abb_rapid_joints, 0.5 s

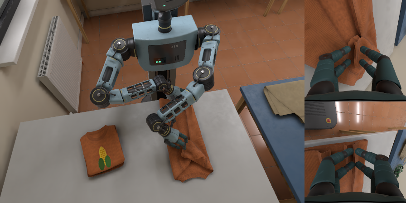R joints 73 34 -96 136 61 -57 15, 264 60 836, 0 56 -83, 0 83 56, 2, tips 19 -11 128, 19 7 127, -19 7 127, -19 -8 127. L joints 87 -16 -106 49 69 -101 -52, 537 -4 841, 28 55 -79, 37 69 62, 20, tips 18 18 131, 19 -18 131, -19 -18 131, -19 18 131. Torso joints 618. Base. Camera 829 -141 1753, -53 2 -84, 14 99 -6
T_ROB_R: MoveAbsJ [73.1,33.7,-95.9,135.5,60.9,-56.7,15.2], vmax, fine, tool0;
T_ROB_R: g_MoveTo 2.2;
T_ROB_R: Set_thumb [18.8,-11.1,128.3];
T_ROB_R: Set_index [18.6,7.3,127.4];
T_ROB_R: Set_middle [-18.6,7.3,127.4];
T_ROB_R: Set_ring [-18.6,-8.3,127.2];
T_ROB_L: MoveAbsJ [86.9,-16.4,-106.4,49.4,68.5,-100.6,-51.8], vmax, fine, tool0;
T_ROB_L: g_MoveTo 20.1;
T_ROB_L: Set_thumb [18.4,18.1,131.3];
T_ROB_L: Set_index [18.6,-18.2,131.1];
T_ROB_L: Set_middle [-18.6,-18.3,131.0];
T_ROB_L: Set_ring [-18.6,18.1,131.1];
Set_torso [618.2];
Set_base [0.0,0.0,0.0];

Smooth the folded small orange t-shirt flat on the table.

T_ROB_R: MoveAbsJ [79.0,30.4,-93.3,134.3,70.7,-66.3,15.6], vmax, fine, tool0;
T_ROB_R: g_MoveTo 21.8;
T_ROB_R: Set_thumb [18.8,-19.6,131.1];
T_ROB_R: Set_index [18.6,19.1,131.7];
T_ROB_R: Set_middle [-18.6,19.1,131.7];
T_ROB_R: Set_ring [-18.6,-19.3,131.4];
T_ROB_L: MoveAbsJ [90.1,-7.4,-101.0,61.5,71.3,-98.5,-53.0], vmax, fine, tool0;
T_ROB_L: g_MoveTo 19.9;
T_ROB_L: Set_thumb [18.4,17.8,131.3];
T_ROB_L: Set_index [18.6,-18.1,131.1];
T_ROB_L: Set_middle [-18.6,-18.0,130.9];
T_ROB_L: Set_ring [-18.6,18.0,131.2];
Set_base [-0.1,-0.1,0.0];
